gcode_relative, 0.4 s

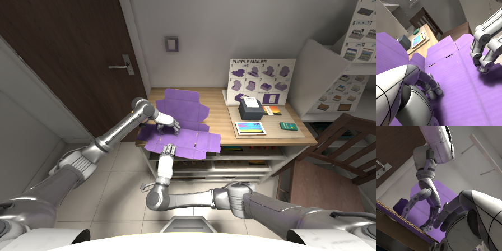R 481 99 845, 85 -16 -50, 49 -9 86, 26, tips 15 30 134, 25 70 135, 6 73 134, -11 72 132. L 601 114 838, 0 -1 -100, -8 100 -1, 59, tips 12 -13 134, 25 -88 135, 7 -89 135, -11 -89 131. Base. Head 0 50. Camera 129 1 1472, 64 0 -77, 0 -100 0

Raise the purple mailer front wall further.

T1 G91 G1 X16.0 Y-2.8 Z32.2 A0.0 B0.0 C0.0 S24.1
T1 M100 (thumb) -1.9 -19.0 5.1
T1 M100 (index) 0.8 9.0 2.1
T1 M100 (middle) 0.0 1.7 1.7
T1 M100 (ring) 0.0 2.2 0.0
T2 G91 G1 X0.0 Y0.0 Z0.0 A0.0 B0.0 C0.0 S57.8
T2 M100 (thumb) 0.1 -1.1 -0.1
